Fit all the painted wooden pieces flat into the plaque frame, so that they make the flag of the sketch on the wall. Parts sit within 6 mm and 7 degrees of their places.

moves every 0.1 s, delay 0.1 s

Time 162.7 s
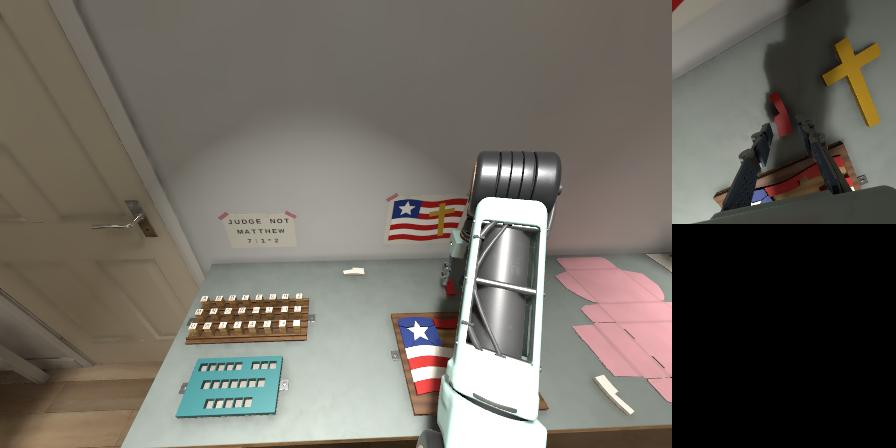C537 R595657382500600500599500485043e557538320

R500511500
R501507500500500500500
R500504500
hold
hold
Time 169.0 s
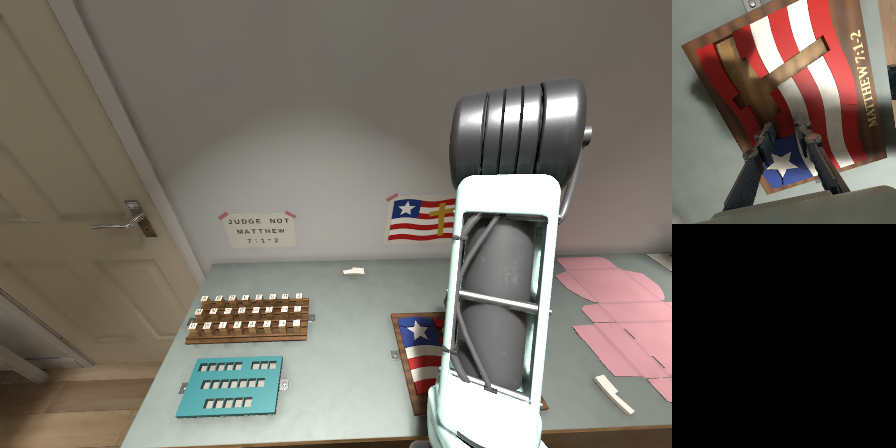C537 R576658335499600501492501400040e538517302

R464484543
R459492549
R456498552
R455500552
R456500552501499500500
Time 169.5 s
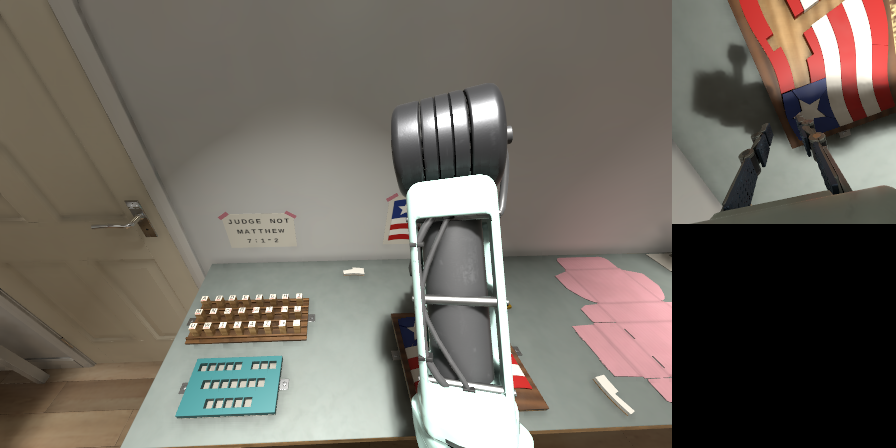C537 R556651358499600500492500400043e524520305

R457500551
R455501553501500500500
R455502552
R459503548
R464504543501500500500
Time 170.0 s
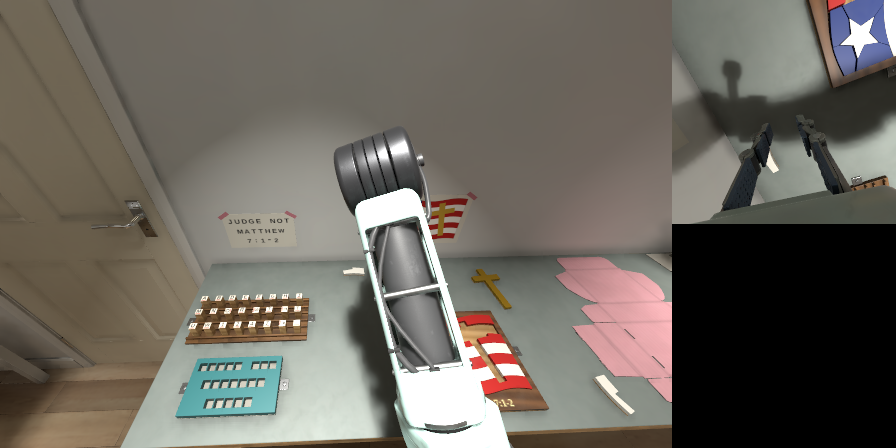C537 R531651386500600499493499400043e511533316

R473509533
R481512522
R492510511
R498505504
R500502501
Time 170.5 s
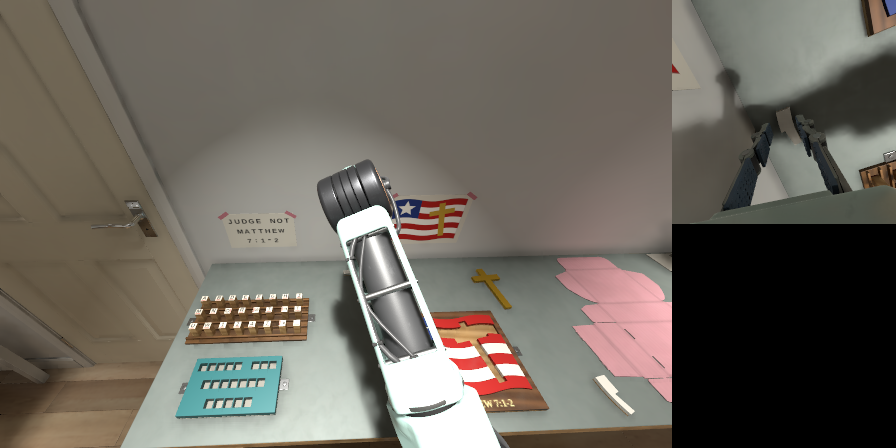C537 R518655401500600499493499400043e506546324

hold
hold
hold
hold
R499503498500499500500
R497506497
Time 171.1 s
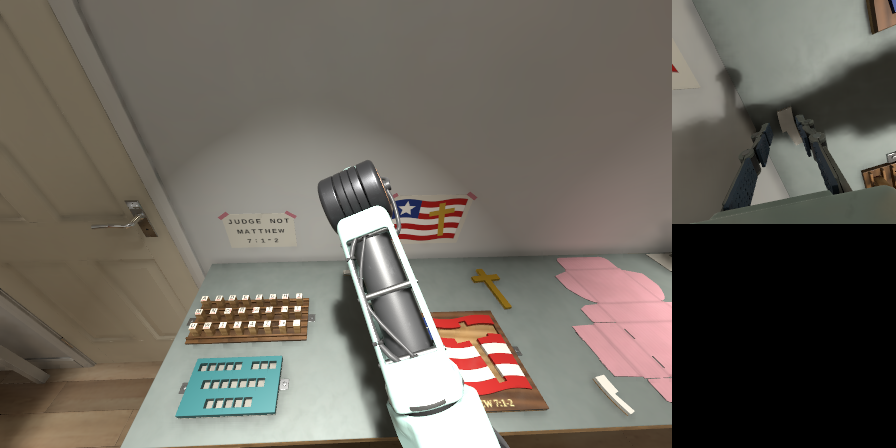C537 R518656401500600500493500400043e506546324

R497509497
R498510498
R499509499
R500507500
R500505501
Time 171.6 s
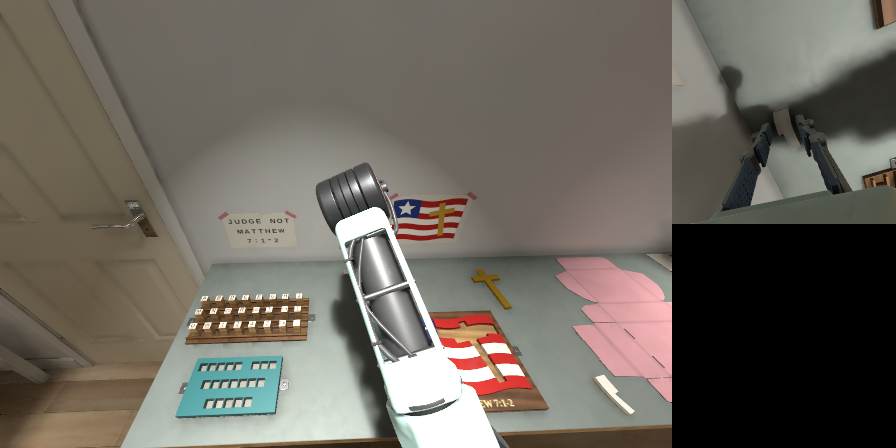C537 R516660400500600500494500400043e505547325

hold
R500501500
R500500500500500500474
R500500500
hold
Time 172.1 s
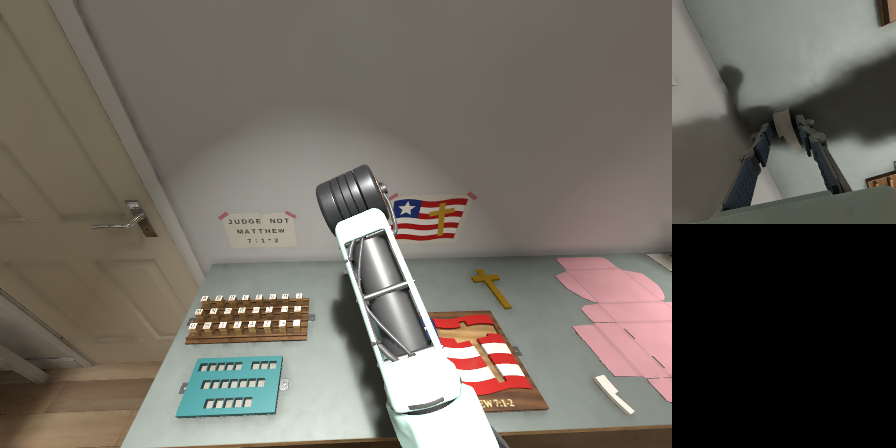C537 R516662400500600500494500400042e505548325

hold
hold
hold
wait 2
R500496500
R501490499500499500500
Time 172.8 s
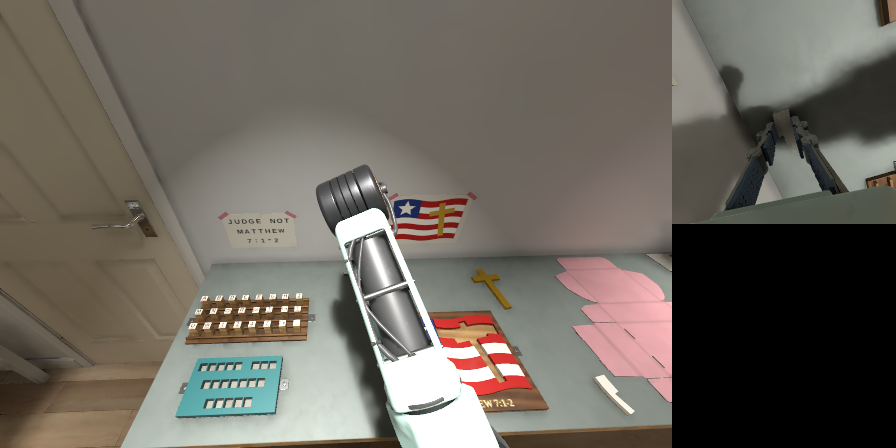C537 R516662400500600500494500400027e505548325

R504480496500494500500
R508473492500487500500
R515475485499478500500
R521481479499469500500
R524490476499464500500
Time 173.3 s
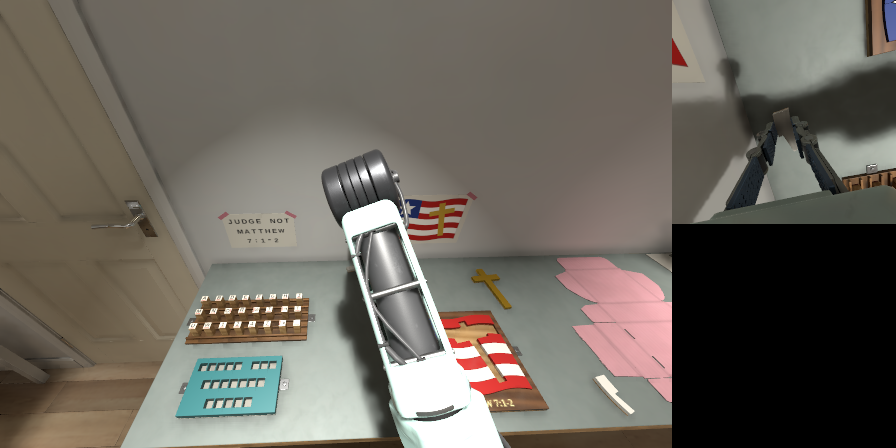C537 R520651397500600501513501401027e509539321

R525496475499463500500
R525500475499462500500e519483490
R525500475499462500500
R525500475499462500500
R526500475499462500500
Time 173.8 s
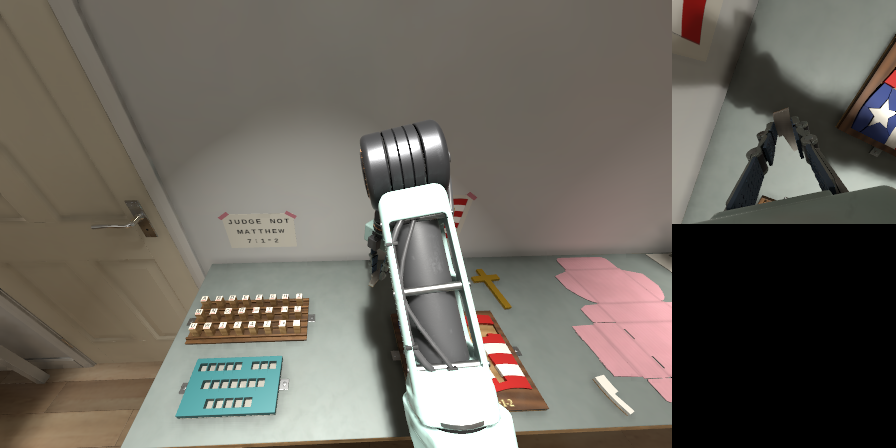C537 R534649383500600501574501432027e520528314

R525500475499462500500
R524499475499462500500
R525499475499462500500
R525500475499462500500
R525500475499462500500
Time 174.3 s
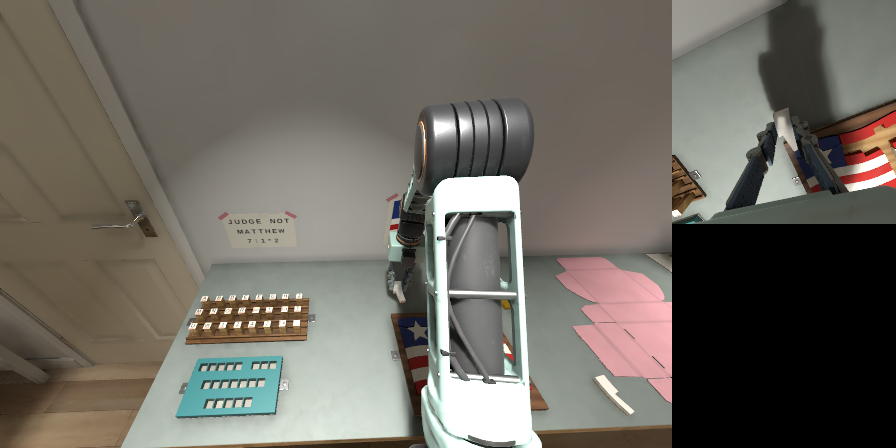C537 R548649370500600500600500498027e533520307

R524500475499463500500
R525500475500462500500
R525500476500462500500
R525499476499463500500
R525500475499463500500
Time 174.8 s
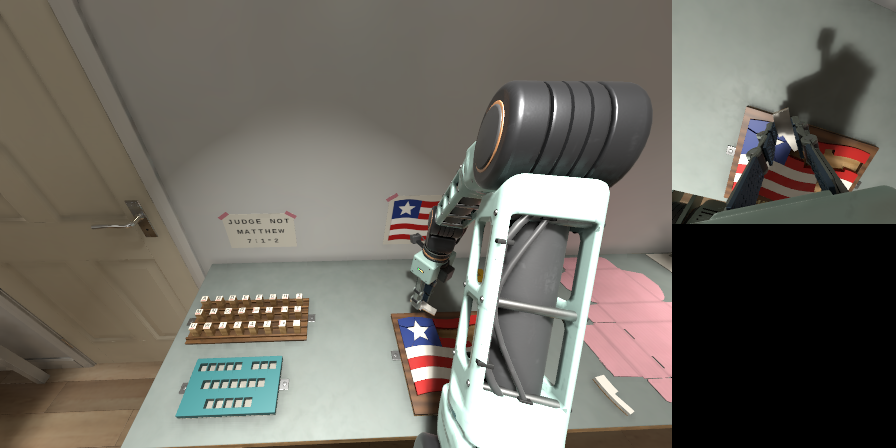C537 R562649356500600501577499564027e545515299

R523500477499465500500
R522501478499467500500
R518504482500472500500
R515508486500478500500
R510513490500484500500
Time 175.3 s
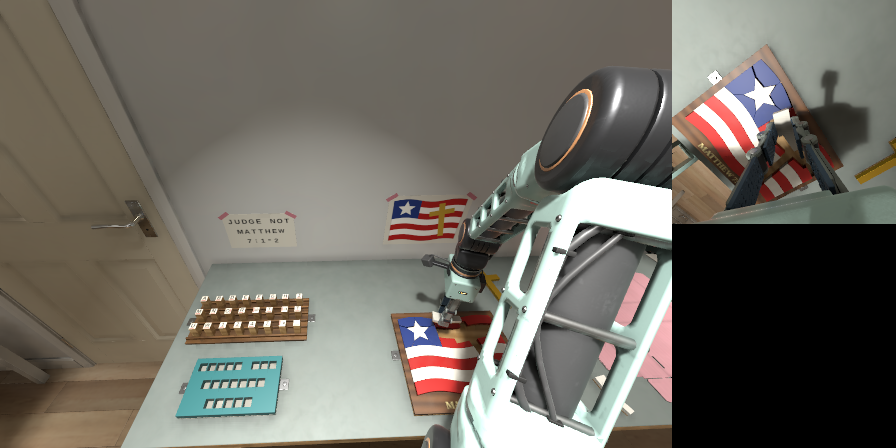C537 R574650344500600500524500597027e555513291

R506516493500490500500
R503512496500495500500
R501507499
R500502500
hold
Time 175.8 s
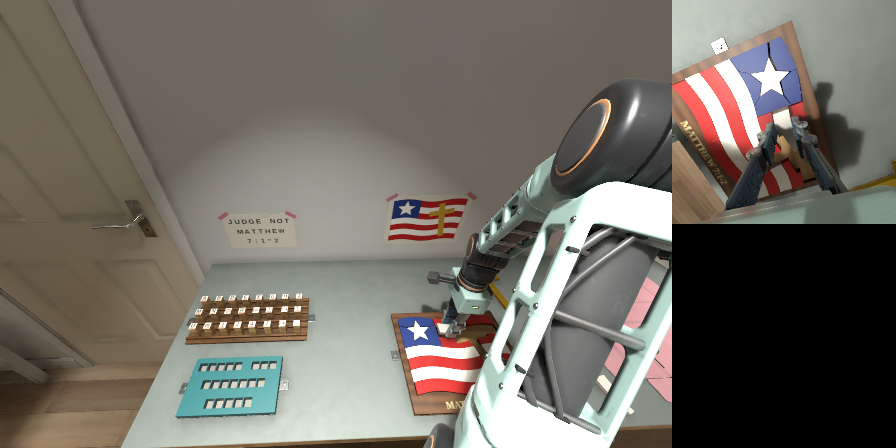C537 R578656341500600500506500600027e559516293

hold
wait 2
R501501499
R502502498
R501504498500499500500
R500505499
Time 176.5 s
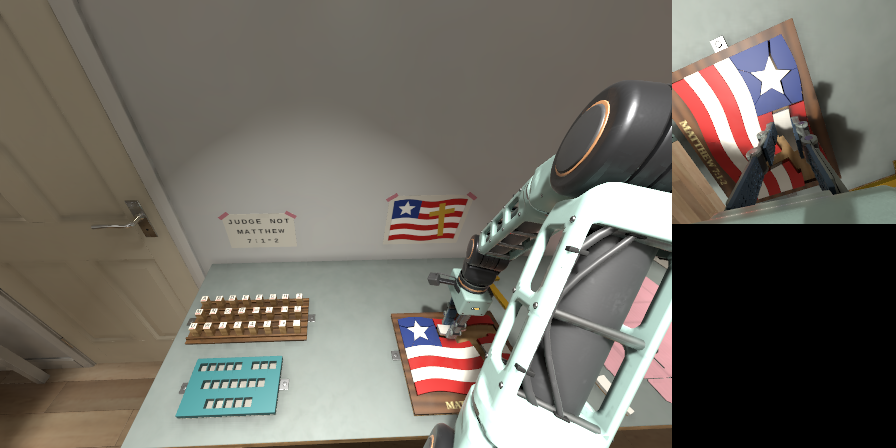C537 R578657340500600500507500600027e560516293

R500505500
R500505500
R499504501
R497502501
R498501501
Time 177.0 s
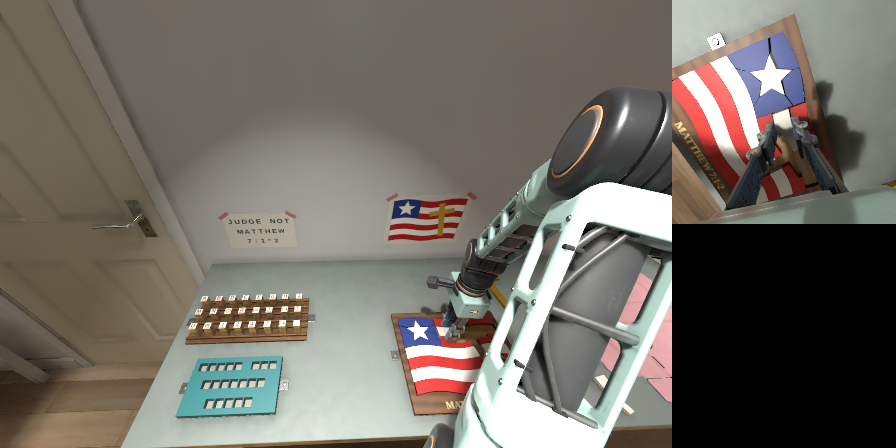C537 R578659340500600500506500600027e561517295

hold
hold
hold
R500500500500500500510
hold
hold
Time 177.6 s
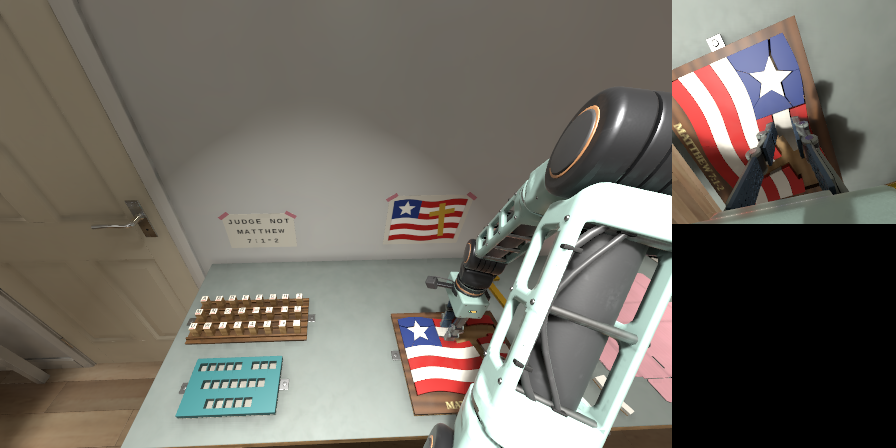C537 R577660340500600500506500600032e560517295

hold
hold
R500500500500501500492
hold
R500500500500500500500
hold
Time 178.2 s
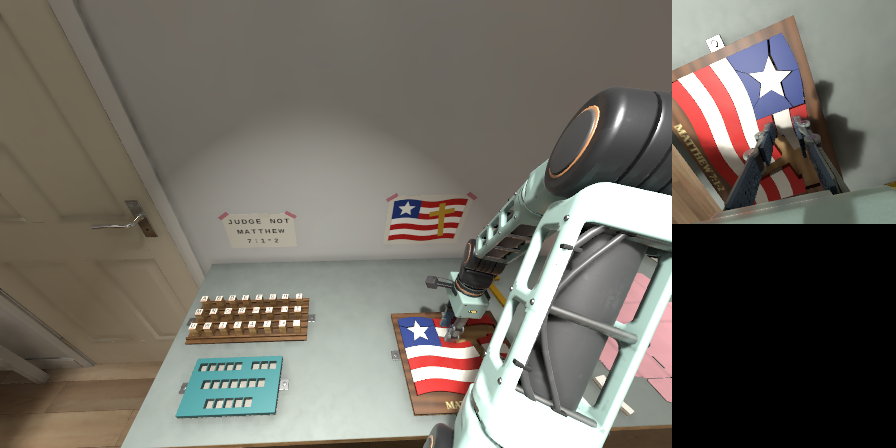C537 R577660340500600500507500600029e560517295

hold
R504496499500501500514
R510491497500504500500e497496494
R525484490500511500500
R540480484500519500500
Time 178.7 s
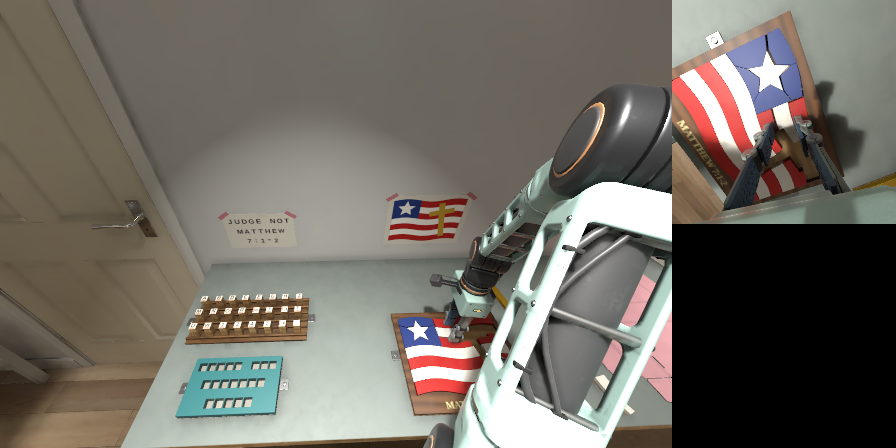C537 R581657339500600500511500599042e560516294

R555484478500525500500
R563491476500529500500
R566497475499530500500
R565500474499530500500
R566501474500531499500
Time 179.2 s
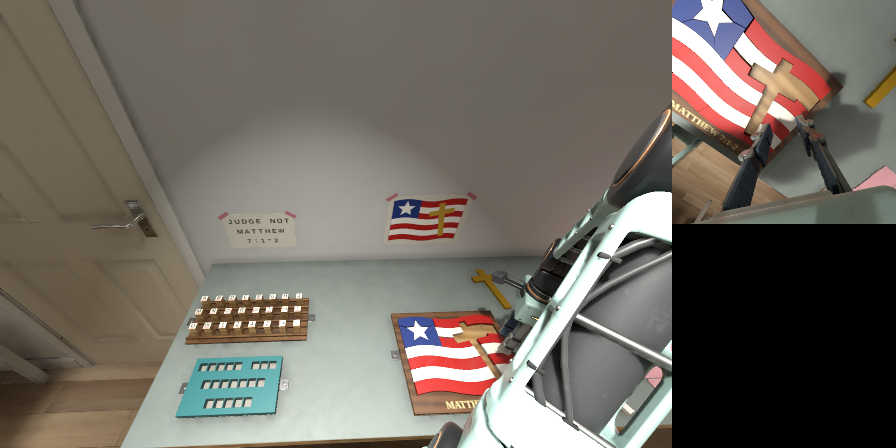C537 R612651328499600500558500582043e568516287

R566501474500530499500
R565500474500530499500
R564501475500530499500
R561502477500528499500
R555505479499525499500
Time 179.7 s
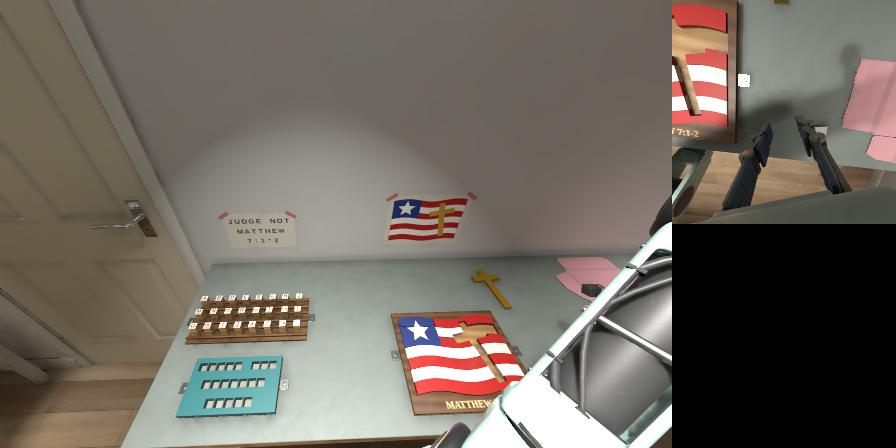C537 R648651314499600500593501537043e584525287

R541510484499519499500
R528513489500513499500
R514510494500506499500
R505505498500502499500
R501502501
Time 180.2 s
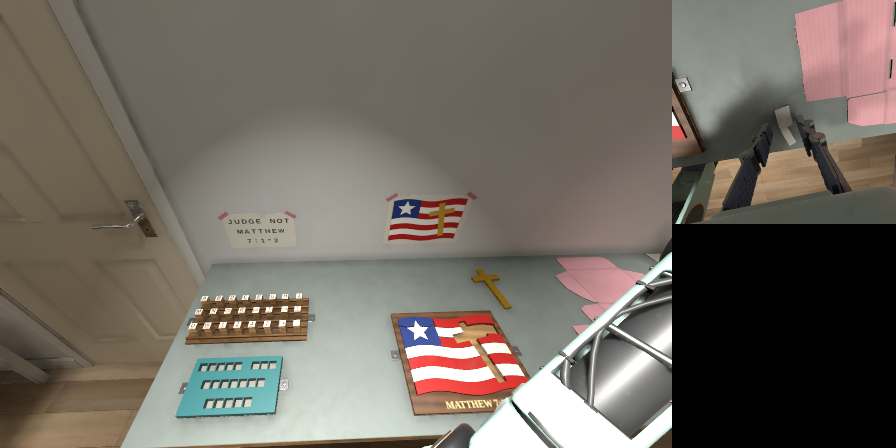C537 R665656308499600500599501512043e596537287

hold
hold
hold
hold
R500506502
R500511504
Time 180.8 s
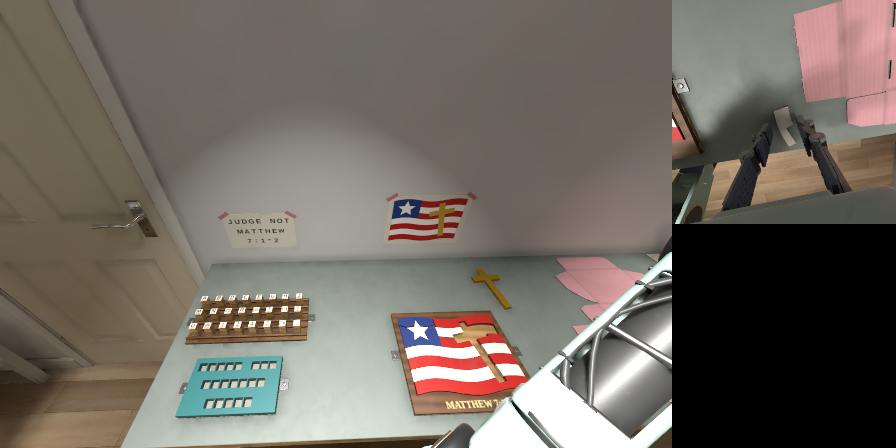C537 R665656308500600500599500512043e596537287

R500513504
R500511502
R500508500
hold
R500501500
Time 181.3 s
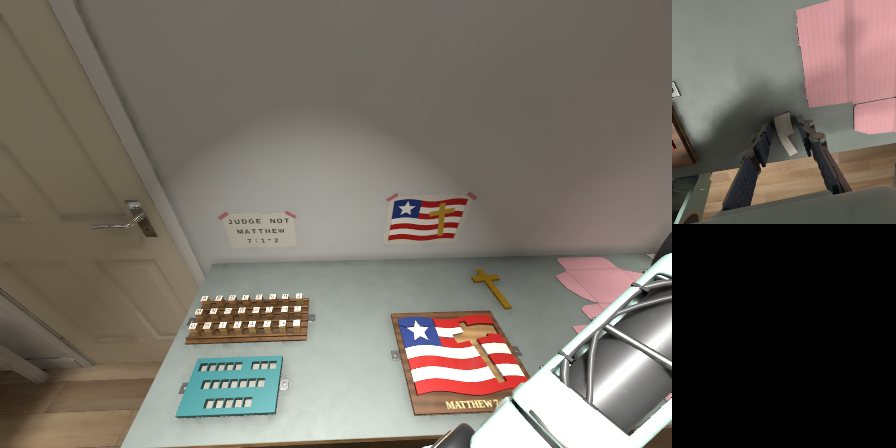C537 R665662309500600500599500512043e598540289

R500500500500500500474
hold
hold
hold
hold
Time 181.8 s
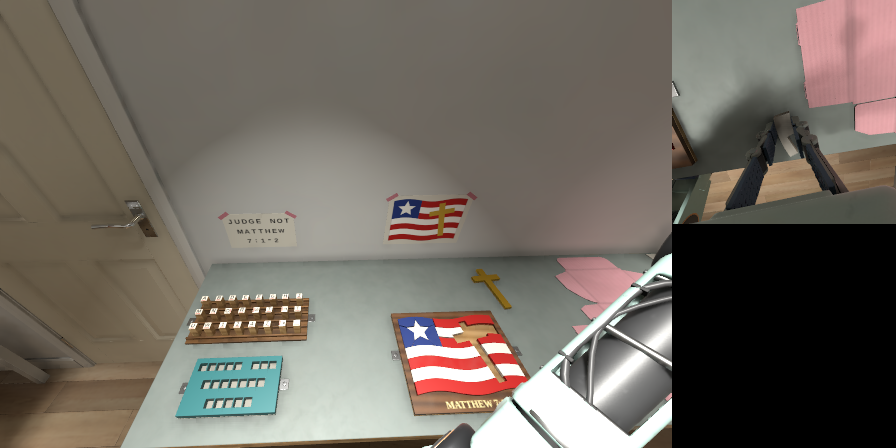C537 R665662309500600500599500512027e598540289

hold
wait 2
R500496500
R499490501500501500500
R494481504500506500500
R487474508500512500500
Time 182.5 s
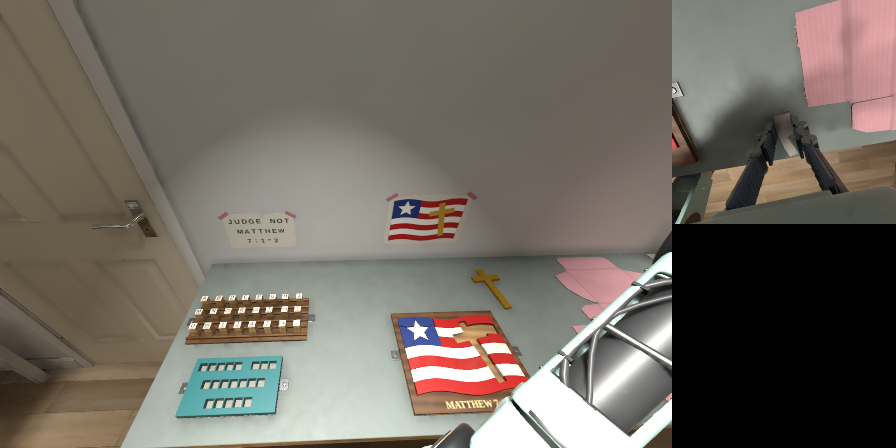C537 R664659309500600500600500510027e597539289

R476476515500521499500
R466484522500531500500
R459492527500537500500e467486523
R459497527500538500500
R457499528500539500500
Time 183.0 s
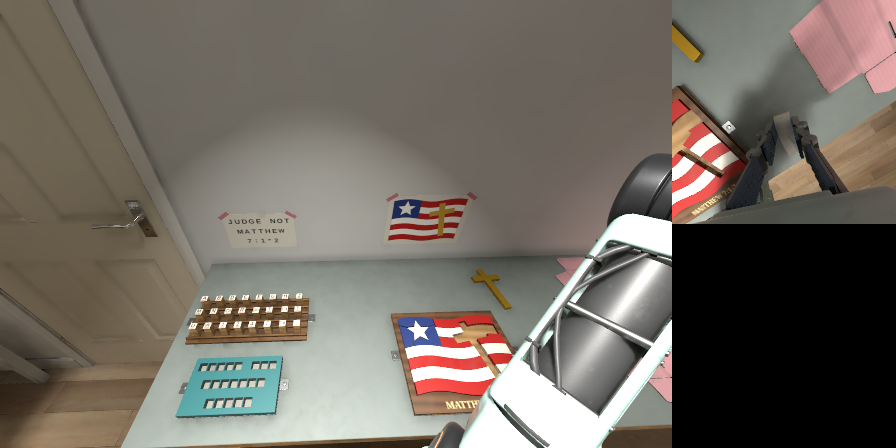C537 R648650320501600500591500459027e583529295

R458500527500539500500
R459500527500538500500
R459500527500538500500
R460500526500537501500
R463501524500534501500
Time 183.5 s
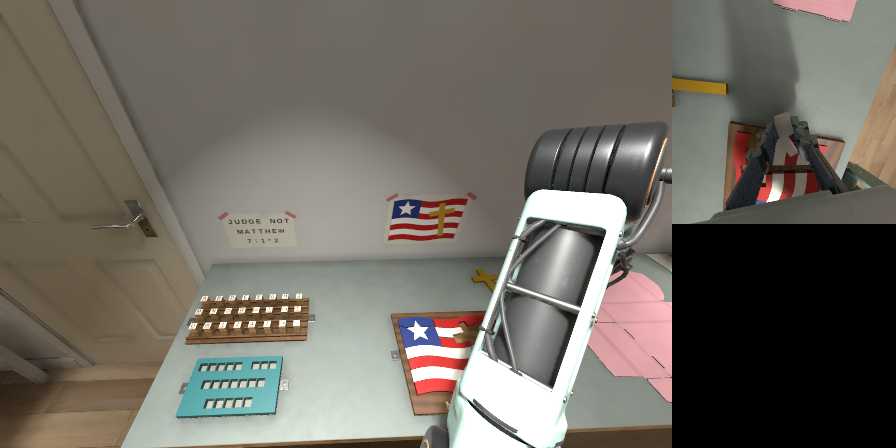C537 R625650335501600500541500409027e564526305

R470503519500528500500
R476507516500523500500
R483512511500516500500
R490514507500510500500
R495510503501505500500
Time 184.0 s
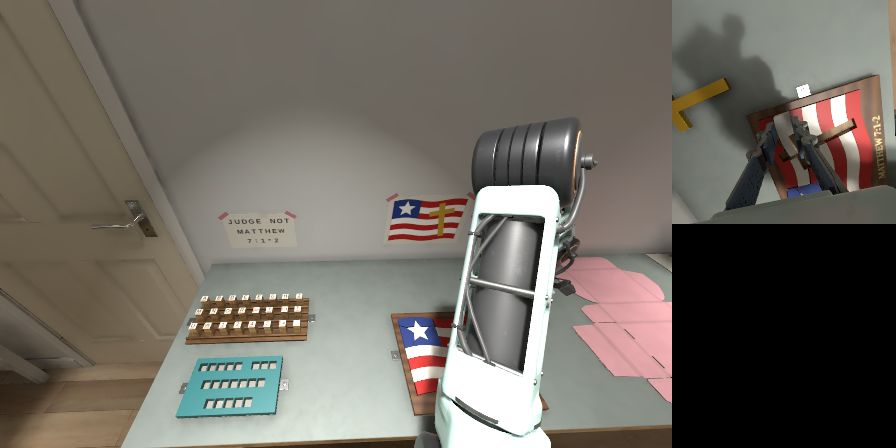C537 R611654343500600499498499400027e553527312

R498506501
hold
R500501500
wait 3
R499501501
R498502502
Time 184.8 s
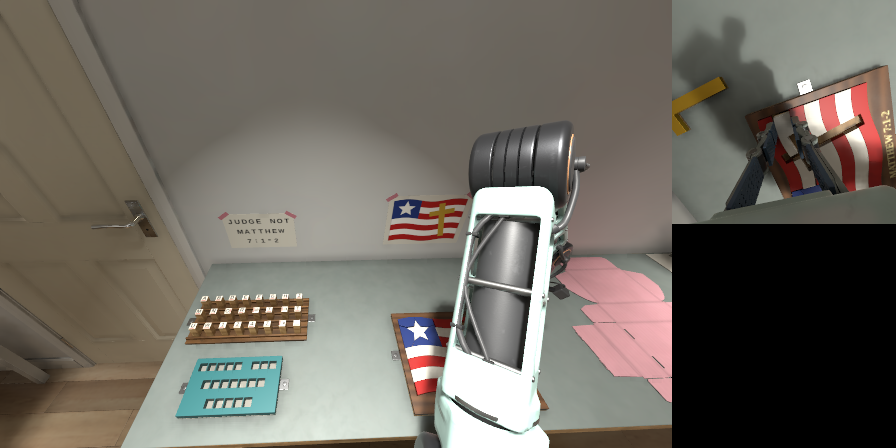C537 R610656344500600500496500400027e553528313

R497503503501499501500
R498504502
R500505501
R500506500
R501505500
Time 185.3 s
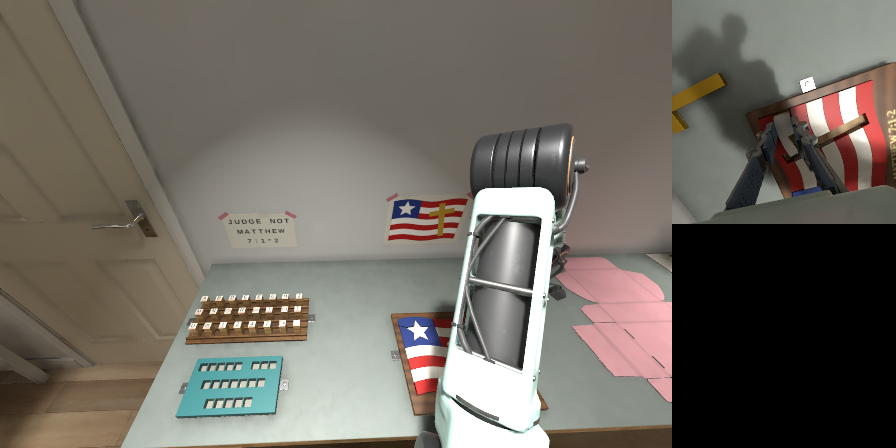C537 R609658345499600501496501400027e553529314

R501503501500501500500
R501501501
hold
hold
R500500500500500500510
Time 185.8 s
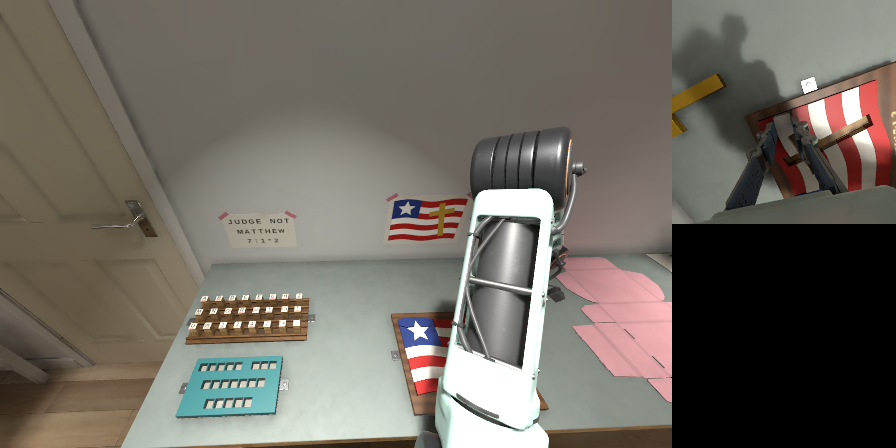C537 R609660345499600501496501400027e554530314

hold
hold
hold
hold
R500500500500500500492
hold
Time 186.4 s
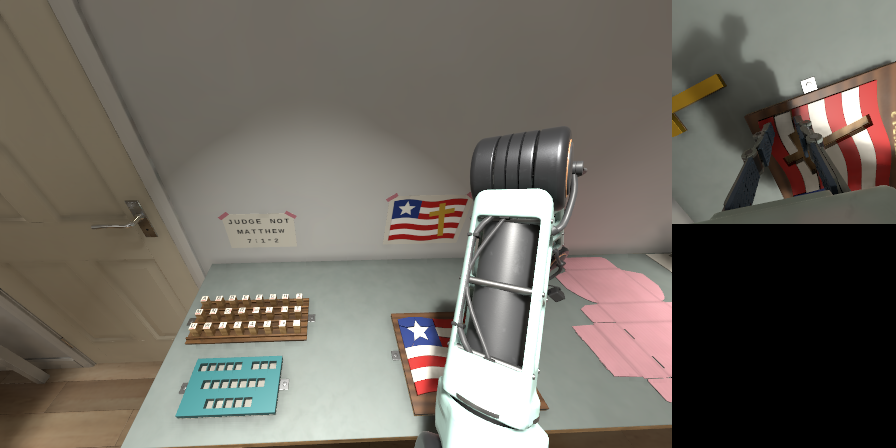C537 R609659345499600501496501400037e554530314

hold
hold
R500500500500500499478
R500500499
R500502499
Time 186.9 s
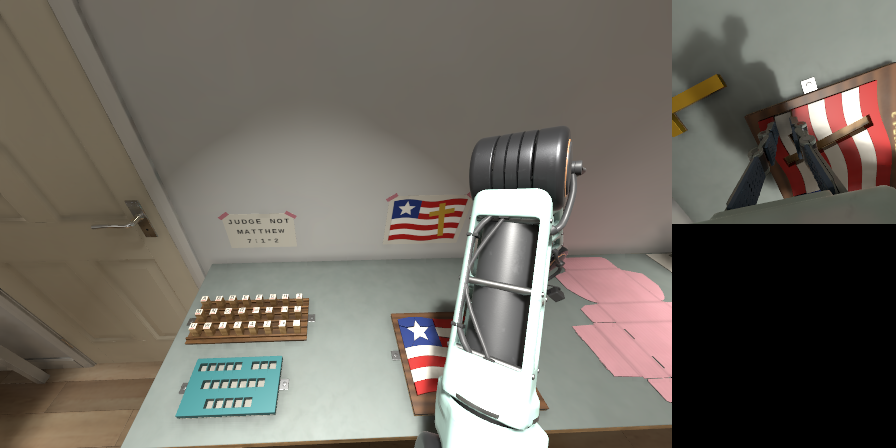C537 R609660345500600501496501400018e554530314

R500504499
R500503501
R499502502
R499502503
R500502503500499500500
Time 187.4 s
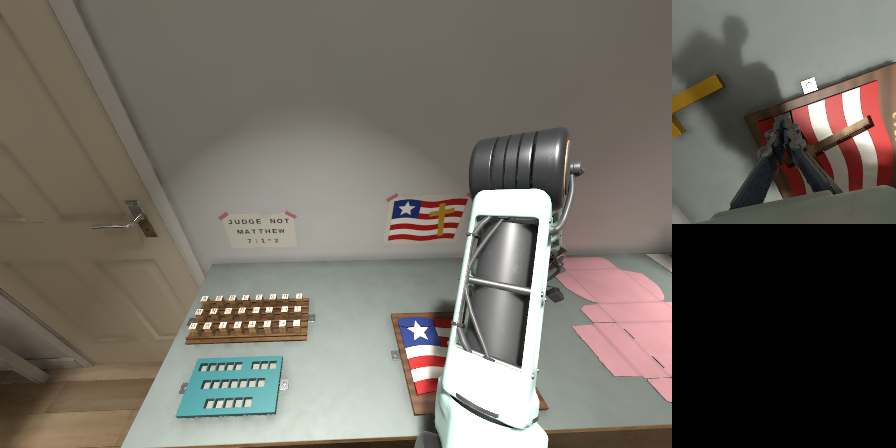C537 R610660345500600501496501400003e554530315

R500502503
R500501502
R500499501
R500498501
R500498500
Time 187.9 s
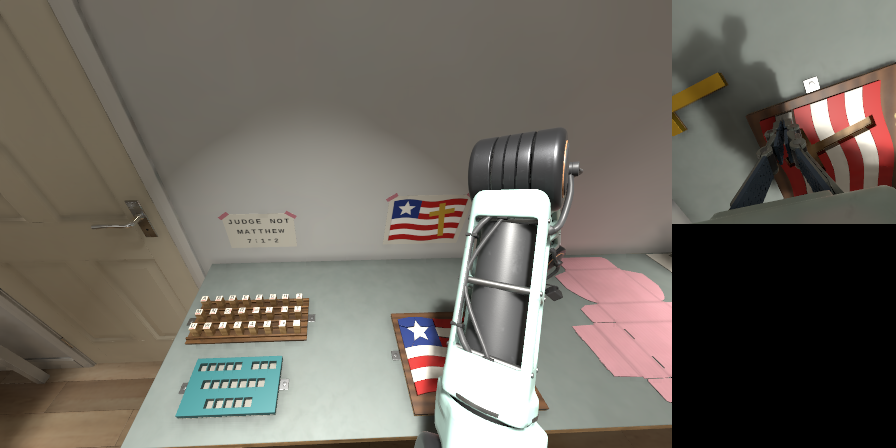C537 R609660346500600501497501400004e554530315

hold
hold
hold
R501496501500502500500
R503492504500505500532
R507487513500513500500
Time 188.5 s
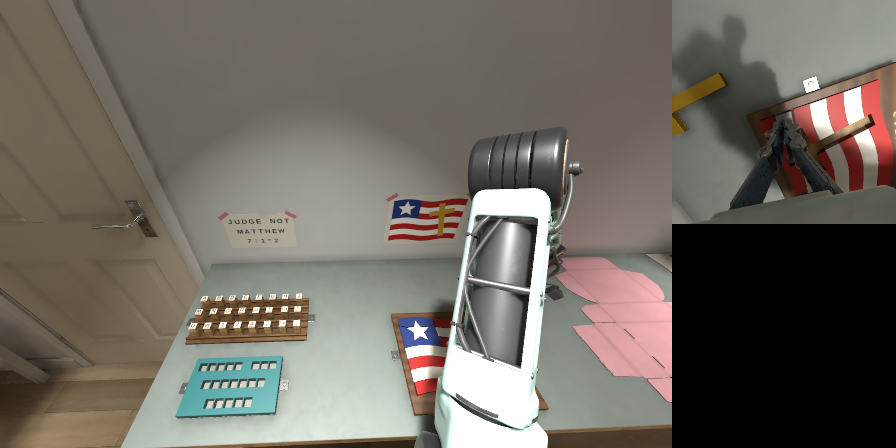C537 R609659346500600501495501400004e553530315

R512485522499522500500
R518489531499530500500
R521495536500536499500
R522499538501539499500
R522500539501540499500
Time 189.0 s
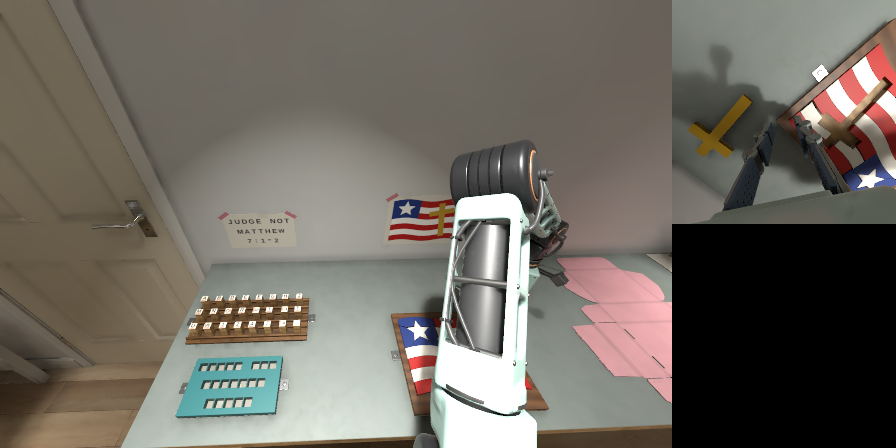C537 R617653359500600500453500412036e552538322

R523501539501540499500
R522502538501538499500
R520501534501535499500
R517502529501530499500
R512505521501522500500
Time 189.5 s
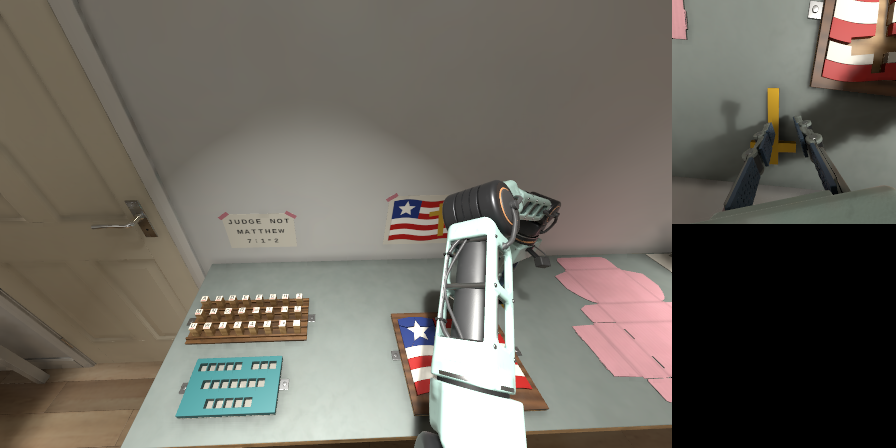C537 R628653380500600499407500465036e560558331

R508507513501513500500
R504506507501507499500
R501503502501502499500
hold
hold
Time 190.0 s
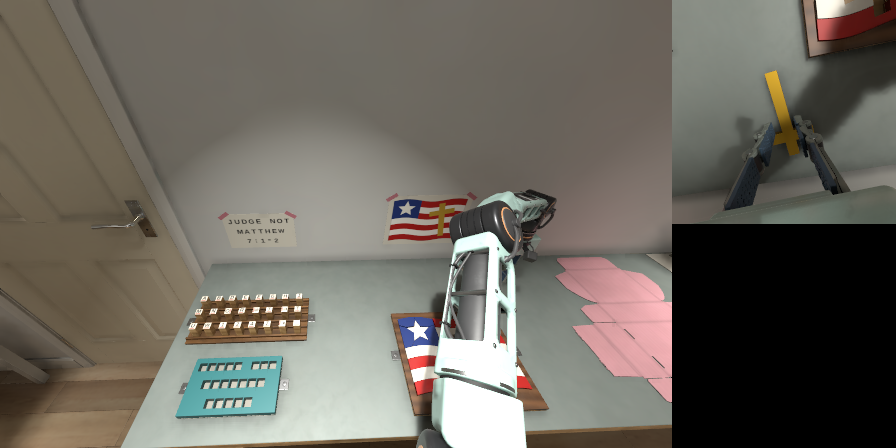C537 R632656386500600499401500488036e565567332

hold
hold
hold
R499506501
R498512501500499500500
R499514501
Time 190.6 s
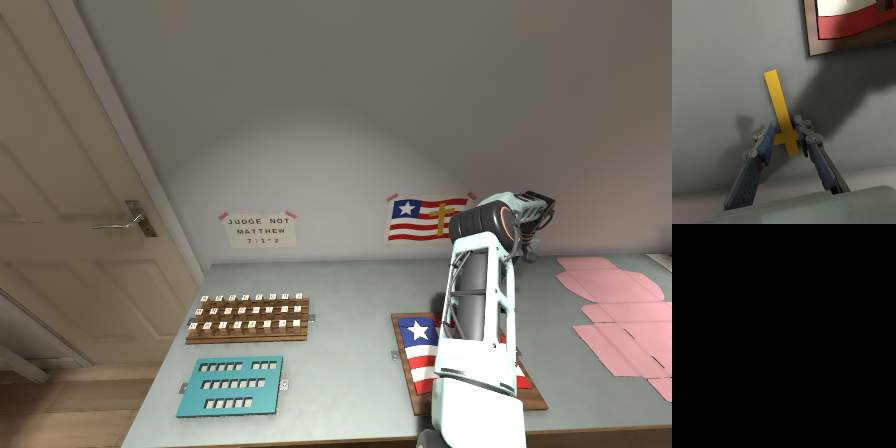C537 R631657386500600500401500487036e565567333

R500512500
R500507500
R500503500
hold
hold
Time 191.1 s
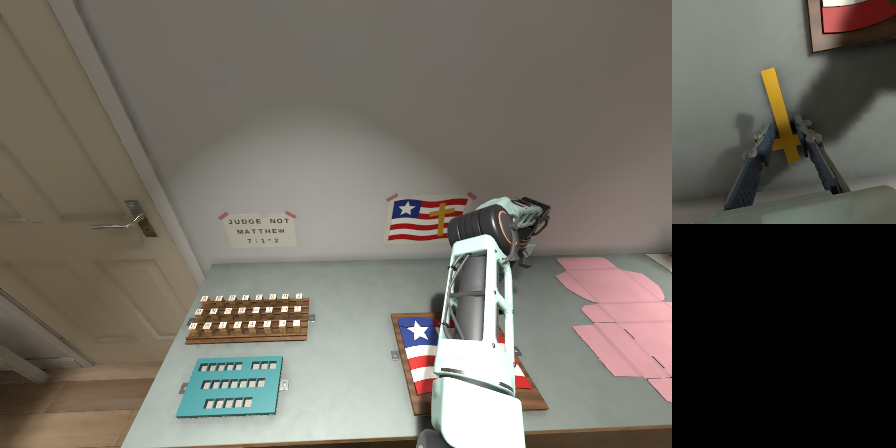C537 R631662387500600500401500486036e565570333

R500500500500500500474
hold
hold
hold
hold
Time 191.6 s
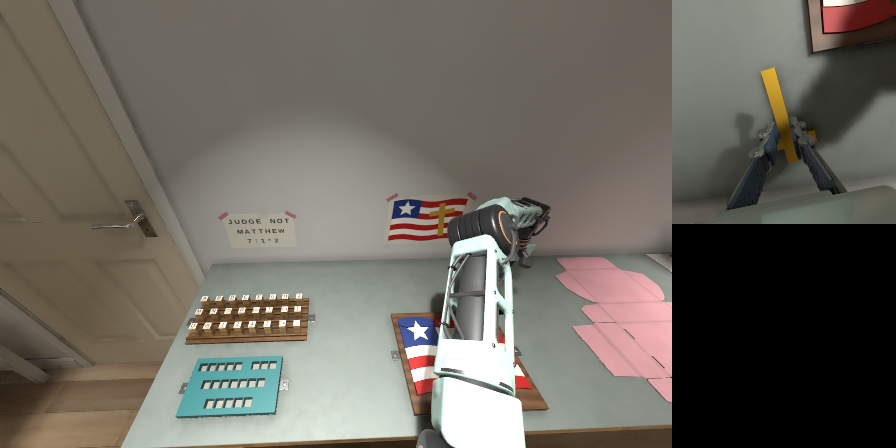C537 R631662387500600500401500486021e565570333

hold
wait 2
R500496500
R499490499
R495481493
R490474485500499500500e481473498
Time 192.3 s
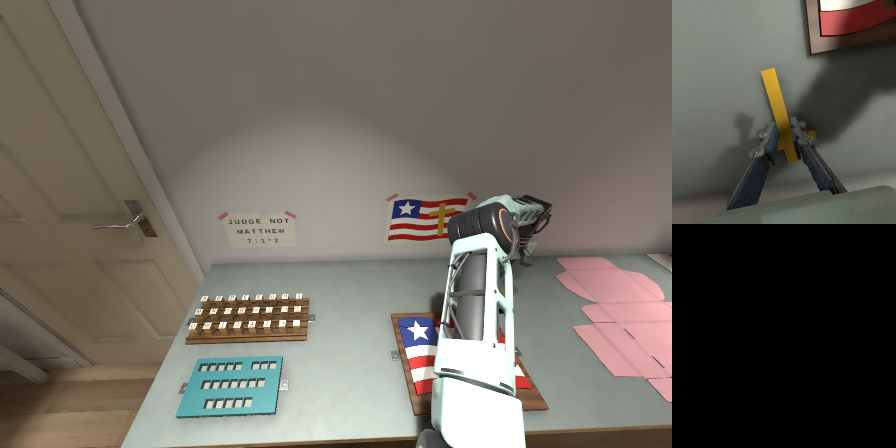C537 R631659386500600500401500486020e565568333

R481475472500498500500e470463496
R472482459499498500500
R468491452499498500500
R466497450499497501500
R466499450498497501500
